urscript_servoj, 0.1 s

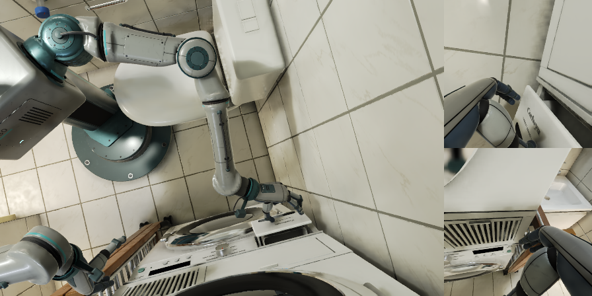R joints 140 31 64 107 74 100 -73, 509 -50 580, 16 40 -90, 43 -85 -30, 93, tips 15 -10 122, 21 103 119, 4 105 123, -13 105 119, -28 101 98. L joints 78 49 78 80 -11 66 -41, 746 321 349, 78 -15 -61, -35 -91 -22, 74, tips 14 -3 122, 24 -92 122, 7 -92 122, -9 -32 78, -18 -32 70. Torso joints 692. Camera 515 274 1306, -5 4 -100, 67 74 0
servoj([2.4469, 0.5371, 1.1116, 1.8634, 1.2975, 1.7503, -1.2733]) # right
rq_move(0) # right
set_thumb([0.015, -0.010, 0.122]) # right
set_index([0.021, 0.103, 0.119]) # right
set_middle([0.004, 0.105, 0.123]) # right
set_ring([-0.013, 0.105, 0.119]) # right
set_little([-0.028, 0.101, 0.098]) # right
servoj([1.3652, 0.8490, 1.3574, 1.4023, -0.1990, 1.1526, -0.7077]) # left
rq_move(53) # left
set_thumb([0.014, -0.003, 0.122]) # left
set_index([0.024, -0.092, 0.122]) # left
set_middle([0.007, -0.092, 0.122]) # left
set_ring([-0.009, -0.032, 0.078]) # left
set_little([-0.018, -0.032, 0.070]) # left
set_torso([0.692])

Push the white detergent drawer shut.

servoj([2.4442, 0.5387, 1.1114, 1.8654, 1.2966, 1.7472, -1.2709]) # right
servoj([1.3390, 0.7494, 1.4000, 1.2722, -0.1788, 1.1262, -0.7285]) # left
rq_move(49) # left
set_thumb([0.018, -0.002, 0.123]) # left
set_ring([-0.009, -0.031, 0.077]) # left
set_little([-0.018, -0.033, 0.071]) # left
set_torso([0.693])
